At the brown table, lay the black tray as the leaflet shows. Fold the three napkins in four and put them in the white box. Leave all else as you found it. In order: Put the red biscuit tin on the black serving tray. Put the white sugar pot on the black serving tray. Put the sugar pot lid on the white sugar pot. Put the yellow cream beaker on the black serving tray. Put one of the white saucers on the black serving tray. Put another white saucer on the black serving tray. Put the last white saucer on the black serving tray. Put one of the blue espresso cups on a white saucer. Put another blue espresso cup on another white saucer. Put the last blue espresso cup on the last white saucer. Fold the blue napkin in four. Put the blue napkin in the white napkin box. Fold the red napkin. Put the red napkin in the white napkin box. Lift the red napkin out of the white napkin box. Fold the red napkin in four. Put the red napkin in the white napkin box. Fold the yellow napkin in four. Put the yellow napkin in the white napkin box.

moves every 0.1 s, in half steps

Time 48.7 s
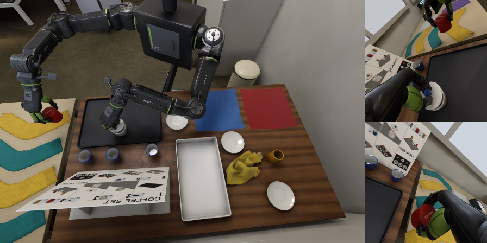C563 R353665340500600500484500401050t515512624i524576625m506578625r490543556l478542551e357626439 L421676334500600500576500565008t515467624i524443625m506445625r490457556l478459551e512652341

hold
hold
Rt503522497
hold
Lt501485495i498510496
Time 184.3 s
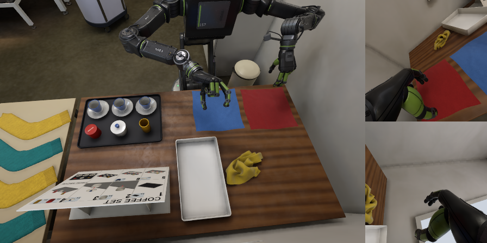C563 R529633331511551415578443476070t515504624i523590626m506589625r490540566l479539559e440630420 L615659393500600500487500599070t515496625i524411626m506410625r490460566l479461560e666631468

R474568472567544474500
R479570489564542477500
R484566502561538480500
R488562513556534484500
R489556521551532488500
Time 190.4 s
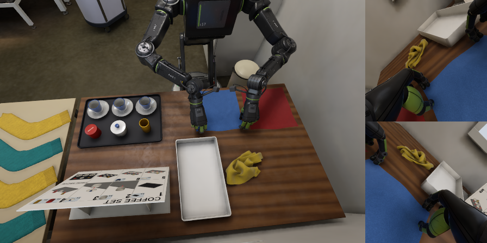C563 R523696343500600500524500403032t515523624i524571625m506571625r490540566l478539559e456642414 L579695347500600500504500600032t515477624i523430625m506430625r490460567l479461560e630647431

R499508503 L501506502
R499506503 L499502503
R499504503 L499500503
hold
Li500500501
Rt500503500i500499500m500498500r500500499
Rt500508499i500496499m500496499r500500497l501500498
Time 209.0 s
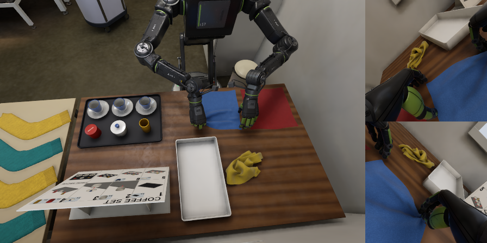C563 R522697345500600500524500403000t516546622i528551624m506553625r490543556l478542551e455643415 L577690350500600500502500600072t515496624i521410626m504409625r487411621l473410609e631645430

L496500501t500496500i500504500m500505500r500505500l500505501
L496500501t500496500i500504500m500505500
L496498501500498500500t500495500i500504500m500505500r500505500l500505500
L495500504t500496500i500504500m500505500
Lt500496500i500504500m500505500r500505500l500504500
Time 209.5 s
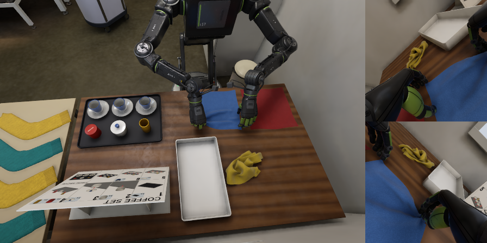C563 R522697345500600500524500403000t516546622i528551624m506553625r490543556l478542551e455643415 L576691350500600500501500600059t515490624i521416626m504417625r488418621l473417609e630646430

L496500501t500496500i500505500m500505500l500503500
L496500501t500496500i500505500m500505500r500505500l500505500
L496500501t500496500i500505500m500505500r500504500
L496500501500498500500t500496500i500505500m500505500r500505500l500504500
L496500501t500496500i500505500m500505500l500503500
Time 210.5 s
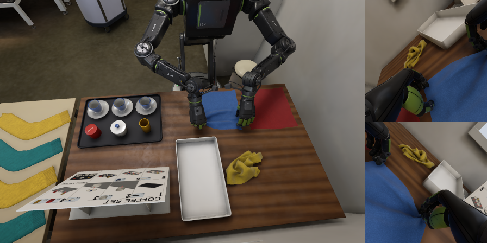C563 R522697345500600500524500403000t516546622i528551624m506553625r490543556l478542551e455643415 L574693350500600500500500600035t515478624i521429625m504428625r488427621l472425609e629647430

L500512500
L500508500
L499504503
L499504503
Rm499482489
Lm499499500
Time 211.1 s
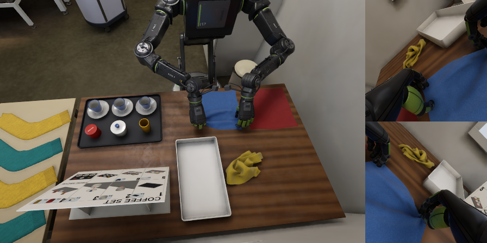C563 R522697345500600500524500403000t516546622i528551624m505553625r490543556l478542551e455643415 L574696350500600500500500600035t515479624i521428625m504428625r488427621l472425609e628648430

hold
hold
Lt500498500r500506500l500506500
Lt500492499i500503500m501502500
Lt501485497i500507499m501504499
Lt501485496i500508498m500504499r500502500l500502500
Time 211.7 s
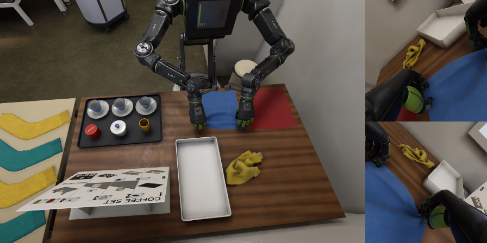C563 R522697345500600500524500403000t516546622i528551624m505552624r490543556l478542551e455643415 L574696350500600500500500600021t516468623i521432625m504431624r488433621l472431609e628649430

L501502504t501487496i500509498m500505499r500502500l500502500
Lt500495499i500505500r500503500l500503500
Lt500496499i500504500m500503500
Lt500496500i500503500m500503501r500503500l500503500
L500500504t500495499i500504499m500504500r500503500l500503500
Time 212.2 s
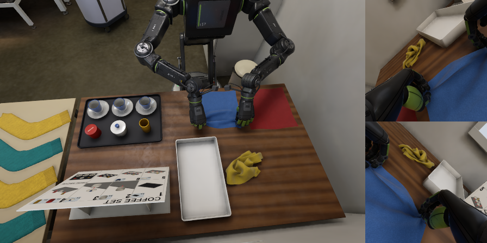C563 R522697345500600500524500403000t516546622i528551624m505552624r490543556l478542551e455643415 L574696350500600500500500600004t516457620i521440623m504437624r488437621l472435609e628649430

Lr500504500l500504500
Lt500502501i500501500r500504500l500504500
Lt499505502i500499501m500500501
hold
Lm500500501r500501500l500501500
Lt501495499i500503500m500502500r500501500
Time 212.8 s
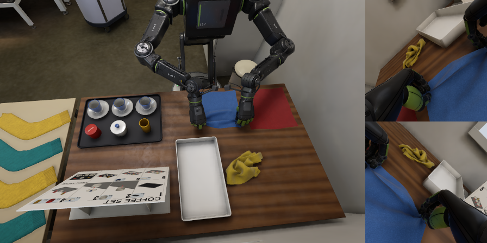C563 R522697345500600500524500403000t516546622i528551624m505552624r490543556l478542551e455643415 L574696351500600500500500600005t516460622i521442624m504439624r488441621l472439609e629649430

Lt502488496i500506498m500504499
L501500504t501487495i500507498m500504499r500501500l501501500
Li500507497m500504499r500502500l501502500
Lt501489496i500508498
L499500503r500502500l500502500
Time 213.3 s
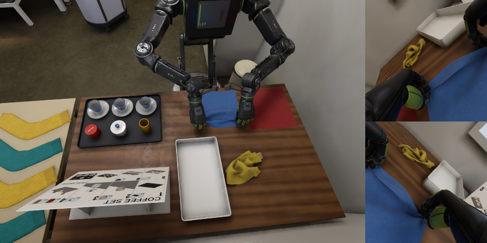C563 R522697345500600500524500403000t516546622i528551624m505552624r490543556l478542551e455643415 L574696351500600500500500600000t516456621i521443624m504444623r488444621l473442609e629649430

Lt501488496m500502500
Lt501487495i499509497m500503500r500502500l500502500
Li499510497
L499502503t501487494m500504499r500502500l500502500
Lt501486494i499511496
Li499511496r500502500
Ll500501500
Lm500503499
Li500512496
hold
R499498503 L500500504t502485494
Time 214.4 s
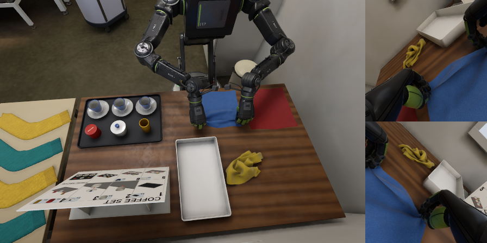C563 R522697345500600500524500403000t516546622i528551624m505552624r490543556l478542551e455643415 L574696351500600500500500600000t516456622i522443625m504446624r488448621l472446609e629649430

R499496503 L500498504m501503499l500501500
R499492503 L500492504r500501500
R500486504 L500488504t501485493m500504498
R500482504 L500482504t501485493
R500482506 L500480504
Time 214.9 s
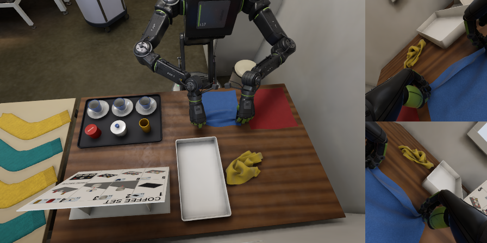C563 R522695346500600500524500403000t516546622i528551624m505552624r490543556l478542551e454643415 L574693352500600500500500600000t516455622i522443625m504446624r488449621l472447609e629648430

R500480506 L501480504i498512496
R500480504 L500482504e501486497
R500484504 L500484504
R500488504 L500488504t502485493l500501500
R500490504 L501490502i500513495
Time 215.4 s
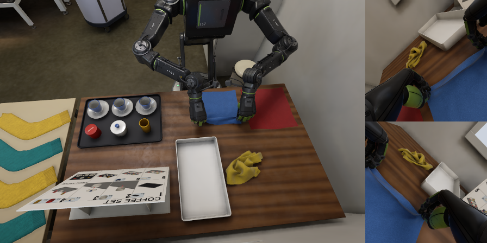C563 R522692347500600500524500403000t516546622i528551624m505552624r490543556l478542551e453641415 L574690353500600500500500600000t515455622i521443625m504447624r488449621l472447609e630645430

L501492502
hold
hold
Lm501504499r500501500
hold
Lt502485493
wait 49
R500492506 L500494506497500499500
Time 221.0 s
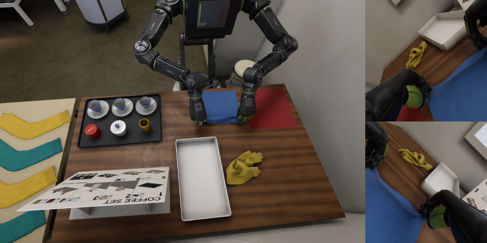C563 R522691347500600500524500403000t516546622i528551624m505552624r490543556l478542551e453641415 L574689353500600500500500600000t515455622i522445625m504446624r488450621l472448609e630645430

R498488512497500499500 L500490511
R497482520495500498500 L501484519496500500500
R498478529493500498500 L501478525494500500500
R498474537493500498500 L502476533492500501500
R497472542491500499500e476488510 L503474540489500500500
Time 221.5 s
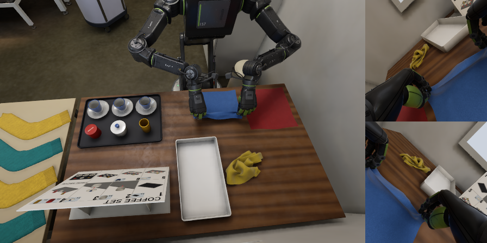C563 R522686354502600494524494403000t516546622i528551624m505552624r490543556l478542551e448640417 L574684359500600494500506600000t515455622i522445625m504446624r488450621l472448609e635645433

R498476544490500497500 L504478542489500500500
R498480548490500497500 L504482542489500500500
R496484549488500498500 L502486544489500500500
R496490549488500498500 L503490546489500500500
R496496549490500497500 L503496546489500500500e523502521
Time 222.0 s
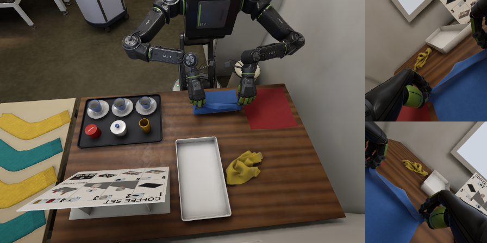C563 R521681367504598483524483404000t516546622i528551624m505552624r490543556l478542551e440640421 L575680370500598483501517598000t515455622i523445625m504446625r488450621l472448609e642646439

R496502549490500497500 L503500546489500500500
R496508549488500498500 L505506545489500500500
R495514547489500500500 L506512543489500500500
R494518545491502499500 L505516541491498499500
R493522543490502497500e489516515 L505520541491498499500
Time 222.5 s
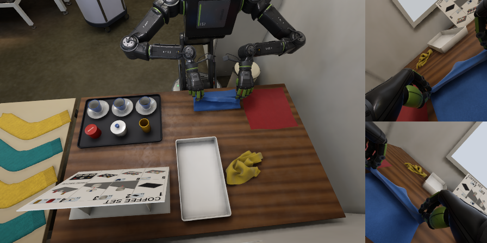C563 R521684379507596473523473407000t516546622i528551625m505553625r490543556l478542551e436644425 L575683382500596473500527596000t516454622i523444625m504446625r488450621l472448609e647649445

R495526541491500499500 L505522539491500499500
R494528539491500499500 L506522536491500499500t502485494
R495528536491500499500 L506526532491500499500
R494530533494500500500 L505526530493500498500m500505498
R493528526494500500500i491484492 L506524526495498498500r500501500l500501500e508512514
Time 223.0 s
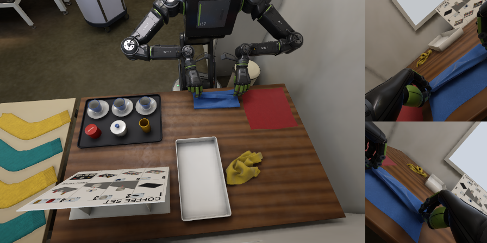C563 R521691388509594466523465409000t516546622i528551625m505553625r490543556l478542551e434650430 L575689390499594465501535594000t516453622i523443626m504446625r488450621l472448609e650655451

R494524522 L505522519496498500500t502485493
R494518513496502501500i492482491 L505516513
R494512507i495480490 L507508508497498499500i497514494
L506504504
hold
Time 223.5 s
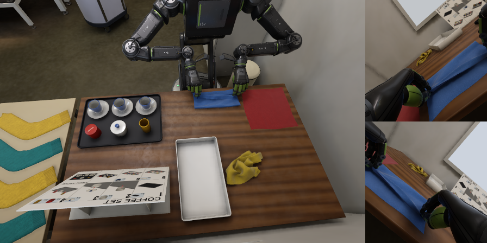C563 R521695392510593464522462410000t515547622i523554626m505553625r490543556l478542551e434654431 L575693393499593462500538593000t516453622i522442626m504447625r488451621l472449609e651657453

R494502500
hold
hold
hold
hold
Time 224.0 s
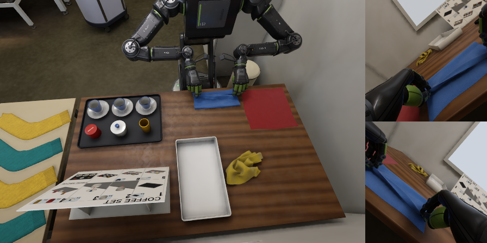C563 R521695392510593464522462410000t515547622i523554626m505553625r490543556l478542551e434654432 L575693393499593463500537593000t517452622i522441626m504447625r488451621l472449609e651657453

hold
hold
hold
hold
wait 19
R495500498
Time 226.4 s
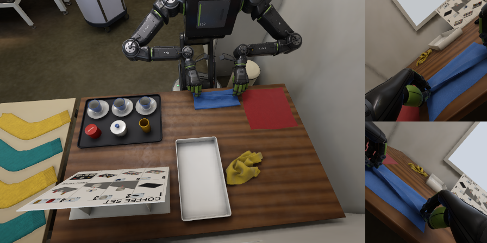C563 R521695392510593464522462410000t515547622i523554626m505553625r490543556l478542551e434654432 L575693393499593463500537593000t517452621i522441626m504447625r488451621l472449609e651657453

R497500497 L506498498
R499500498 L503498497
R501500497t505531481 L500498496t501487494i499516494
Rt504523488i497485493m500487492r500499501l500499501 Lt500492497i499513496m500503499r500498500l500499500
R499498498t501504498i499496497m501498497r500499503l501499503 L501498497t499504501i499506498m500498500r500493500l500494500
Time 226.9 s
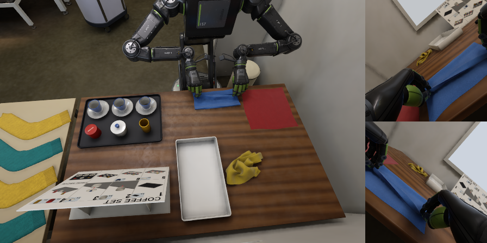C563 R521695391509593464522463410000t515547622i524554626m505553625r490543557l478541552e434654431 L575693393499593463500537593000t517453622i522441626m504447625r488450621l472448609e650657453

R500498500t500490502i500504499m501505500r500498508l501498507 L502496499t498511502i499501499m500495500r500491500l501494500
R500498500t499488503i500504500m501505501r500498507l501498506 Lt498513503i499500499m500494501l501494500
Rt499487503i500503500m501505501r500499505 L500498500t498511502l500495500
Ri500504501m500505501l500500502 L498498501i500496500m500496500r500496500l500494500
R501496502t500497500m500503500r500500502l500500502 Lt500502500
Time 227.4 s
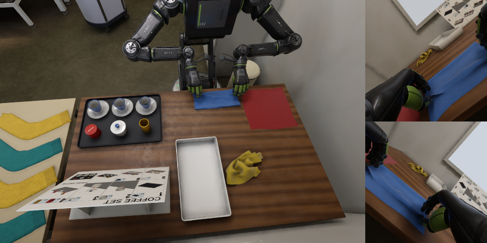C563 R521694391509593464522463410013t515533625i524560625m506561625r490541565l479539559e435654431 L575693392500593463500537593012t515467625i521440625m504440625r488440621l473438609e650657452

Rm500501500 Li500498500
hold
Rt500498500i500502500m500502500 L499496503t500503500i500498500m500498500r500498500l500498500
Lt500503500
Lt500502500
hold
R499496503t500497500i500503500m500503500 Lt500502500i500497500m500497500r500497500l500497500
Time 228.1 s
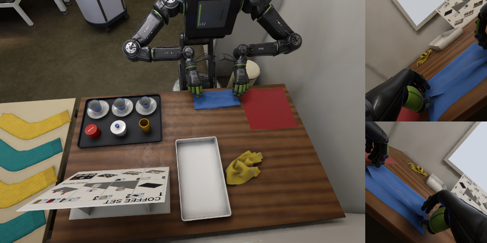C563 R521694391509593464522463410017t515531624i524563626m506563625r490540566l478539560e435654431 L575692392500593463500537593017t515469624i521437625m504437625r488437621l473435609e650657452

L501496502
R500496504t500497500i500503500m500503500 L501494504t500503500i500497500m500497500r500497500l500497500
R499494509 L499494509
R497492514 L500492515
R495490519 L500490522
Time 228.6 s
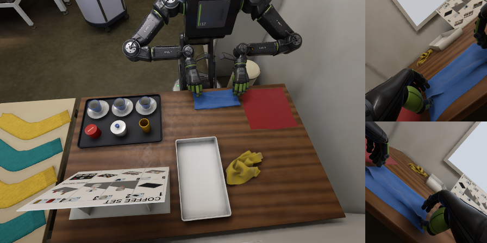C563 R521693393509593464522463410024t515527624i524566626m506567625r490540566l478539560e434654431 L575691394500593463500537593024t515473624i521434625m504434625r488433621l473431609e650657453

R494488524e494494502 L501488523
R493488526e494494502 L500490526
R493490526e494496502 L500490526
R494488524503500501500 L501486523502500499500
R495482521505500502500 L502482521506500498500
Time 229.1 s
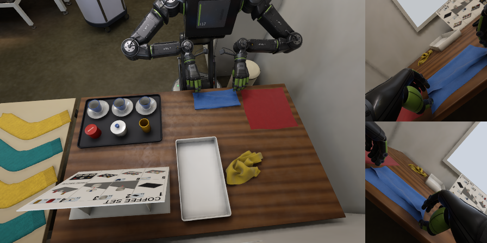C563 R519690399509593464522463410024t515527624i524566626m506567625r490540566l478539560e433653432 L575689400500593463500537593024t515473624i521434625m504434625r488433621l473431609e651657454

R498474516512498502500 L500474515513500499500
R500466506517500504500 L499466509517500500500
R499462503519500505500 L498462507520500501500e499464477
R498464507519500505500 L500464506520500501500
R498470507514500503500 L500472504517500500500
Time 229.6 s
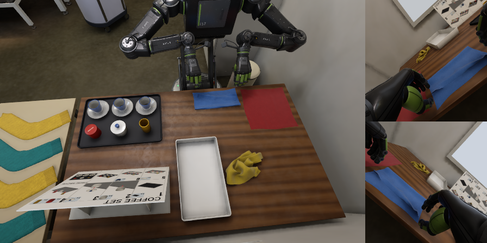C563 R518682402505598479523478405024t515527624i524566626m506567625r490540566l478539560e434646428 L575680404500597478500522597024t515473624i521434625m504434625r488433621l473431609e651650449

R500480506510500503500 L499480503511502500500
R500490504 L499488503
R501494502
hold
hold
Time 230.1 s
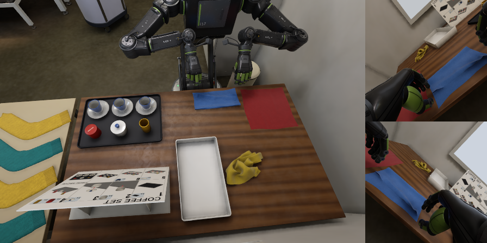C563 R518680402504598483523482404024t515527624i524566626m506567625r490540566l478539560e435644427 L575678404500598482501518598024t515473624i521434625m504434625r488433621l473431609e650648448

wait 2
R499500503
R498500501
R500500500
hold
L501498502
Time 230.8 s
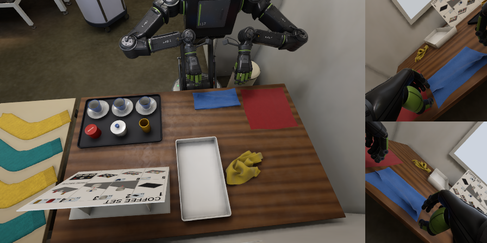C563 R518680402504598483523482404024t515527624i524566626m506567625r490540566l478539560e434644427 L575678404500598482501518598024t515473624i521434625m504434625r488433621l473431609e650648448

hold
L500500500502498499500
L500502494
L500504485502498499500t501496499i500501500r500501500l500501500
L501506476504496500500t501491498i500503499m500502499
L501510470509496501500t500498500i499500500m501500500r500503500l500503500
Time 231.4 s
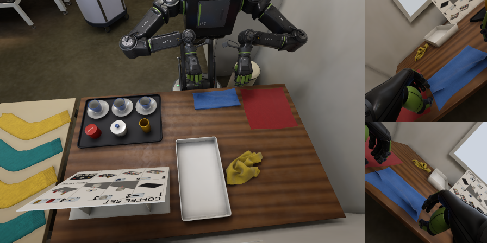C563 R518680402504598483523482404024t515527624i524566626m506567625r490540566l478539560e434644427 L575679401500599485498515599019t515469624i521435625m504434625r488434621l472432609e649648447

L501512463509496501500t500496500i500502500m500501500
L501514459509494501500t500501501i500503501m500504501r500503500l500503500
L502516456509494501500t500501500i501500500m500500501
L500514457508494499500t500496499i500502499m500502499r500503500l500503500
L502514461508494499500t500499500i500502500m500501500
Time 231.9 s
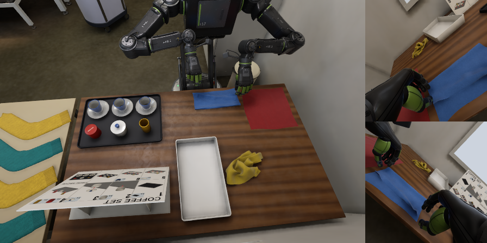C563 R518680402504598483523482404024t515527624i524566626m506567625r490540566l478539560e434644427 L575684389500600495493505600016t515467624i521437625m504436625r488438621l472436609e645649443

L501514465507494502500t500496499i500504499m500503499r500502500l500502500
L500516474507496502500t500502501i500501501m500501501
L500516485t500497500i500501500m500501500e493498492
L502514493500498500500t500501501i500501501m500502500
L501514497t500497499i500502499
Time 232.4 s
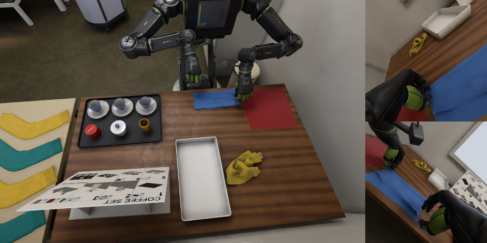C563 R518680402504598483523482404024t515527624i524566626m506567625r490540566l478539560e435645427 L576688383500600500490500600011t515465624i521439625m504438625r488440621l472438609e642650440

L500514500500500500500t500502500i499500500m500501500
L501516502i500501500m500501500
L501516502i500500501
L501514502
L501510502
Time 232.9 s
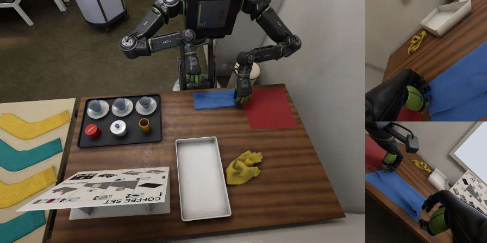C563 R518680402504598483523482404024t515527624i524566626m506567625r490540566l478539560e435645427 L576693382500600500490500599010t515466624i521441626m504440625r488440621l472438609e642652441

L501508502
L501506502
hold
hold
L499498503
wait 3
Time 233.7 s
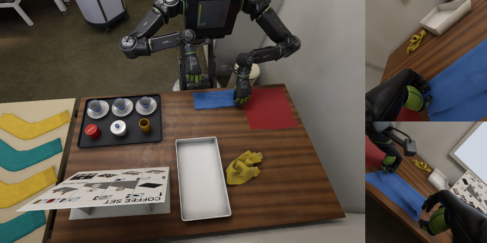C563 R518680402504598483523482404024t515527624i524566626m506567625r490540566l478539560e435645427 L576695382500600500490500599010t515466624i521441626m504441625r488440621l472438609e642653441

L501498502497500499500
L501498502496500500500
L501500502494500500500t500502500i500498499m500498500r500498500l500498500
L500500504
Lt500503501i500496500m500496501r500497500l500497500
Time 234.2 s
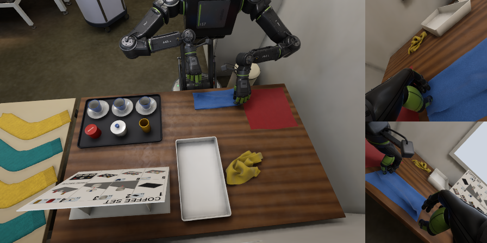C563 R518680402504598483523482404024t515527624i524566626m506567625r490540566l478539560e435645427 L576695383500600497490503599013t515467624i521440625m504439625r488438621l472436609e643653442

L500498504m500497500
L500498506t500505500i500496500m500496500r500496500l500496500
L498498507t500505500
L498498507t500507500i500496500m500496500r500496500l500496500
L498498507t500506500
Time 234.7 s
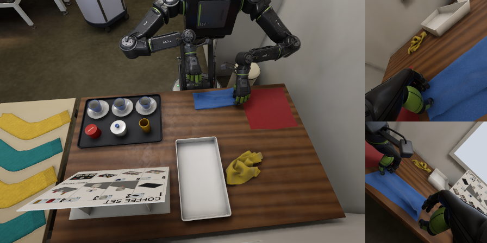C563 R518680402504598483523482404024t515527624i524566626m506567625r490540566l478539560e435645427 L575695384500600497490503599025t515474624i521434625m504433625r488433621l472431609e643654442

L500498506t500507500i500496500m500496500r500496500l500496500
L500498506
L500498506t500506500i500496500m500496500r500496500l500496500
L500498506
L500498506t500505500i500496500m500496500r500496500l500496500
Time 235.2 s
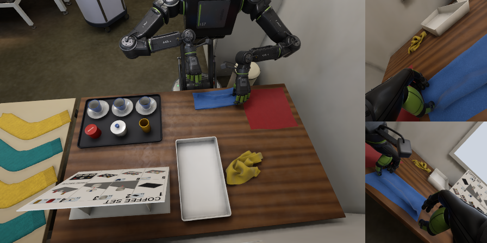C563 R518680402504598483523482404024t515527624i524566626m506567625r490540566l478539560e435645427 L575695385500600497490503599038t515482624i521428625m504428625r487428621l472426609e643654443

L498500507
L498500507t501505500i500496500m500496500r500496500l500496500
L498498507
L500498506t501505500i500496500m500496500r500496500l501496500
L500500506
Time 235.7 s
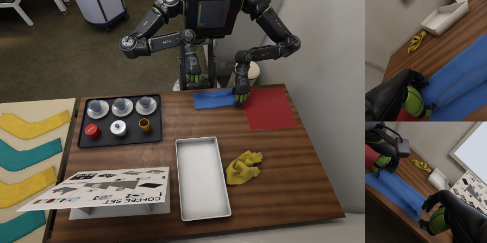C563 R518680402504598483523482404024t515527624i524566626m506567625r490540566l478539560e435645427 L575695386500600497490503599049t516487624i521423625m504423625r487422621l472420609e643654443

L500500506t500504500i500497500m500497500r500497500l500497500
L500498506502500499500
Lt499503500
hold
Lt499500500
